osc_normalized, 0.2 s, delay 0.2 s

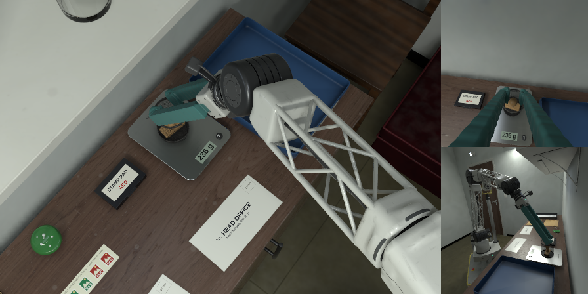R 862 438 141, 38 39 -84, 71 -70 0, 31. Camera 307 395 1220, 38 -5 -93, -13 -99 1

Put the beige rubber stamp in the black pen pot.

[-0.064, -0.066, 0.178, 0.000, 0.000, 0.000, 0.25]
